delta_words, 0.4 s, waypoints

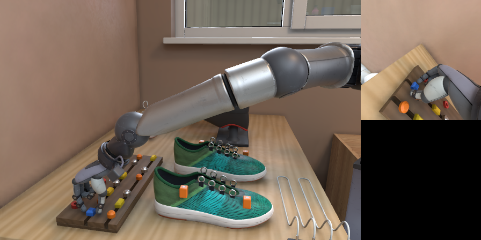R -189 348 558, 0 100 0, -98 0 21, 12, tips 12 23 105, 12 57 106, 5 37 62, -8 34 56. Base. Camera 382, 0 27 96, 100 0 0

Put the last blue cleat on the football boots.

R left 1 down 2 close 12t500506500i501489500m500500501r500500500 B500500500
